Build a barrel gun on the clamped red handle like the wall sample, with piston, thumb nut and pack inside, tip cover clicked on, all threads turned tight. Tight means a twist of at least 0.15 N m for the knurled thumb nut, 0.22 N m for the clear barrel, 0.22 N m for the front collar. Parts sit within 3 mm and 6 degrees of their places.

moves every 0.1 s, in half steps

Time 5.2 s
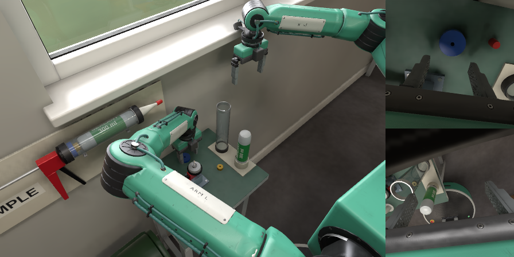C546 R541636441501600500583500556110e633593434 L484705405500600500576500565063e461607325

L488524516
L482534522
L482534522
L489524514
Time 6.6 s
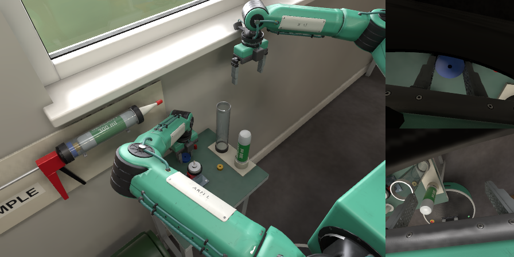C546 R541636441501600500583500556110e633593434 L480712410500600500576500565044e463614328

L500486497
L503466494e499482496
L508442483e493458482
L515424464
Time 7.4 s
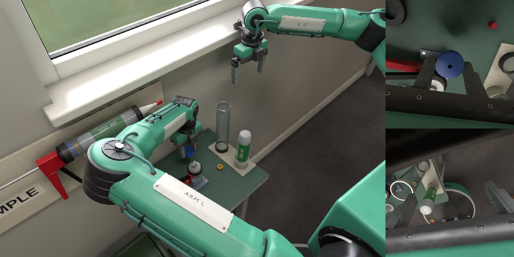C546 R541636441501600500583500556110e633593434 L485686397500600500576500565044e458597316

L523420444e491452455
L524436437500500500500
L522462440
L516488452
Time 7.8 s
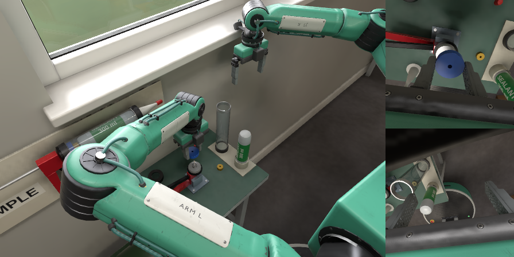C546 R541635441500600500583500556110e633593434 L490674385500600501575500566044e455588305

L509502470
hold
hold
hold
hold
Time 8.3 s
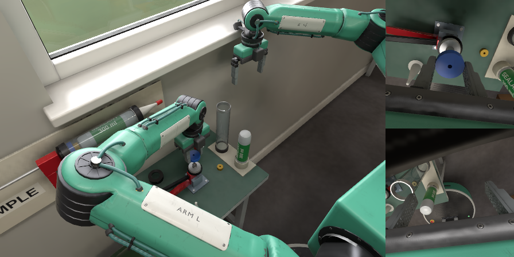C546 R541636441501600500583500556110e633593434 L491675382500600500575500566044e455588302

L501512499
L503524500
L501524499
L500514500
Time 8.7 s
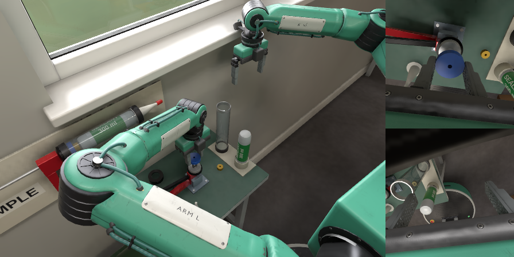C546 R541636441501600500583500556110e633593434 L491679383500600500575500566044e454590304

L501512499
L501512499e504504513
L501516499
L501520499
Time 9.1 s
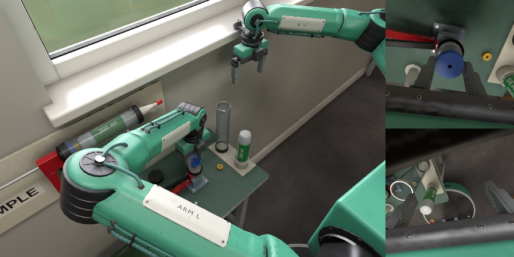C546 R541636441501600500583500556110e633593434 L491682383500600500575500566044e454591305

L501524499
L501520499
L501512499
hold
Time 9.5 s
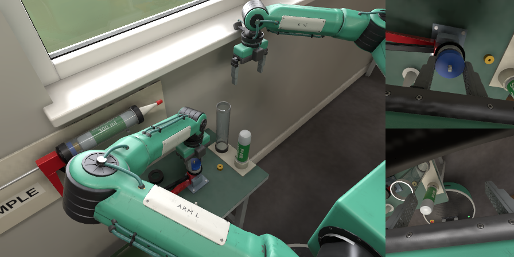C546 R541636441501600500583500556110e633593434 L491687383500600500575500566044e454593306

hold
L501500499500500500512
hold
hold
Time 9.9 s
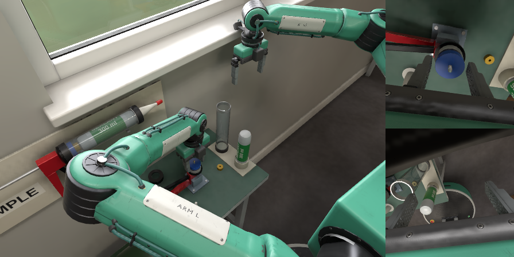C546 R541636441501600500583500556110e633593434 L491687383500600500575500566056e454593306

hold
L500484497
L500462494500502500500
L503456506500516500500
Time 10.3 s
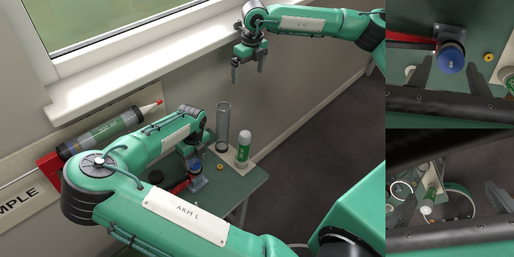C546 R541636441501600500583500556110e633593434 L491682382500600500577500564056e454592304

L509468528500544500500e512494522
L521488548500570500500e521506551
L539504557499588501500e524516562
L556524549501594501500e527528567
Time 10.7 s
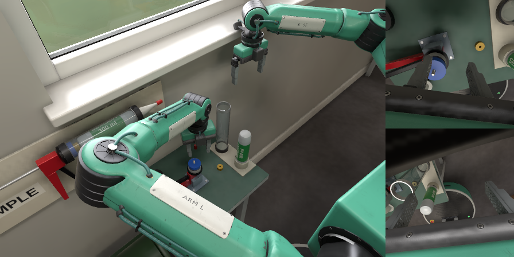C546 R541636441501600500583500556110e633593434 L496681393500600500599500516056e457592312

L568550530501596501500e525544566
L572570517501592501500e524552562
L574580510500588500500e526550559
L562576505500574500500
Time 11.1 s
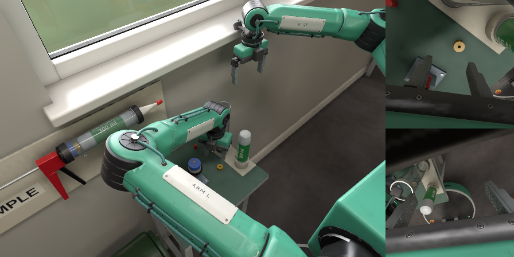C546 R541636441501600500583500556110e633593434 L511696396500600499587499452056e463601325

L540566502501550501500
L520544500503526500500
L507518498501510499500
L501502499
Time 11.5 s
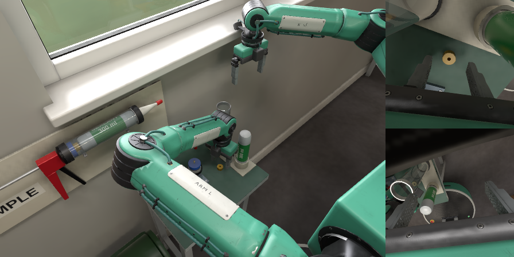C546 R541636441501600500583500556110e633593434 L515704397500600500577500437056e465608330

hold
hold
L499516499
L497536497
L500540497
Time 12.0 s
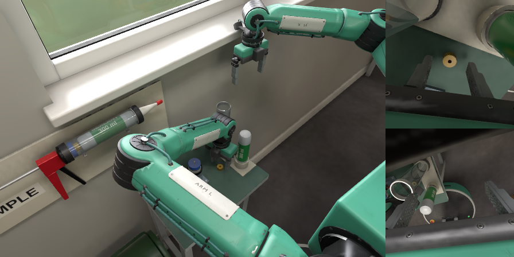C546 R541636441500600500583500556110e633593434 L515708397500600500578500437056e465610330

L501532499e506516508
L501516499e506510508
Le503506506
hold
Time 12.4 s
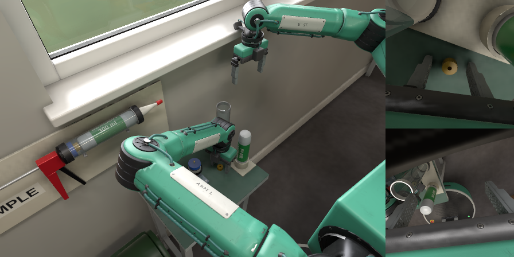C546 R541635441500600500583500556110e633592434 L515712397500600500578500437056e466612332

hold
L500500497
hold
L501498499500500500460
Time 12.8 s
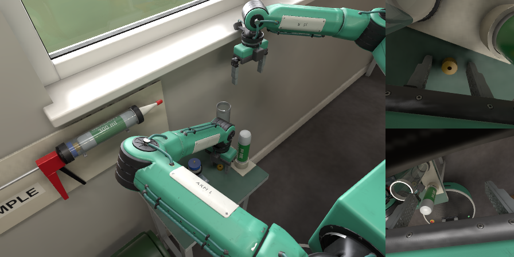C546 R541636441501600500583500556110e633592435 L515712397500600500578500437056e466612331

hold
hold
hold
hold
hold
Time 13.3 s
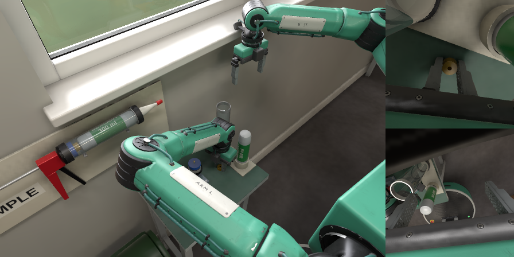C546 R541636441500600500583500556110e633592435 L515712397500600500578500437023e466613332

L497486497500496500500
L496462496500490500490
L487438490501472501500
L473420482500446500500e482454469
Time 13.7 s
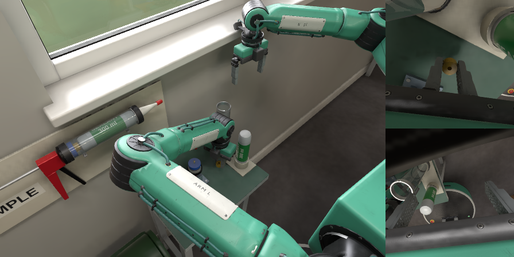C546 R541636441500600499583500556110e633592435 L513703395500600500586500449023e464609329

L461410479500428500500e478444457
L459406477499422499500e479446452
L459412477499424499500e481452451
L456420474499428499500e482454449
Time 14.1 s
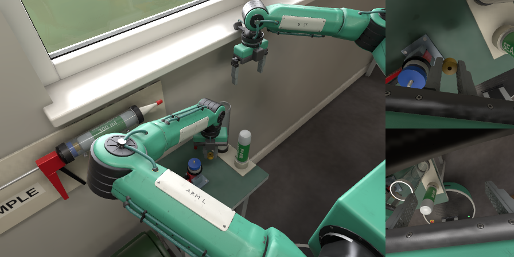C546 R541636441501600500583500556110e633592435 L504685391500600500600500503023e459596318

L451434470500432500500
L443450464500434500500
L444468466500446500500
L459488474499462499500
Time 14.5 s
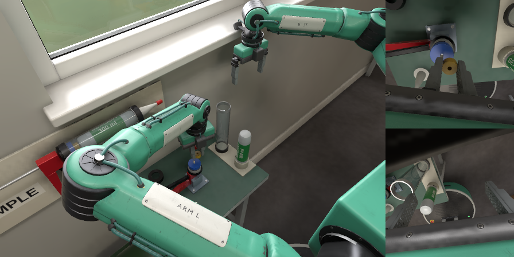C546 R541636441501600500583500556110e633592435 L493676384500600500589499545023e455590306

L477500483499478501500
L491502494499490501500
hold
hold
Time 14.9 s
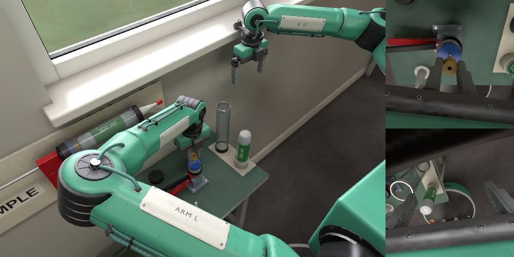C546 R541636441501600500583500556110e633592435 L491676383500600500586500551023e454590303

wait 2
L501506499
L501514499
L501518499
L501514499e502504507
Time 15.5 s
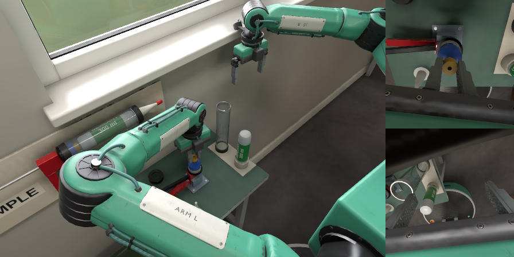C546 R541636441501600500583500556110e633592435 L491679383500600500586500551023e454592304

L501512499
L501512499
L501512499
L501512499
